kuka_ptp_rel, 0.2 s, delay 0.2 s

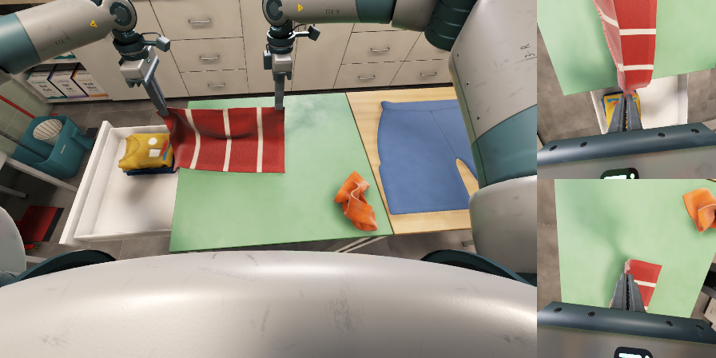R joints 95 14 -106 79 -75 81 -31, 635 -32 975, -14 -1 -99, -99 -7 14, 3. L joints 85 49 -88 93 -88 93 -43, 610 333 975, -14 -1 -99, -99 -7 14, 3. Torso joints 763. Base. Head 0 63. Camera 120 2 1467, 45 0 -89, 0 -100 0

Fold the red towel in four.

R: PTP_REL {A1 -1.14, A2 -0.82, A3 -0.08, A4 -2.81, A5 -0.53, A6 -0.48, A7 -1.84}
R: GRIP(3.3)
L: PTP_REL {A1 -0.73, A2 -1.15, A3 -0.28, A4 -2.19, A5 -1.09, A6 -0.92, A7 -0.95}
L: GRIP(3.9)
